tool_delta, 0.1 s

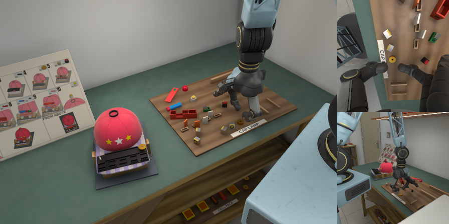R 213 597 689, -1 100 0, -36 0 93, 23, tips 0 -24 158, 30 122 159, 0 22 160, -30 124 157. Camera 656, -4 64 77, 100 6 0

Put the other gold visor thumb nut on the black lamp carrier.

R498500508500499500501t500500500i500502498m500500500r500500500
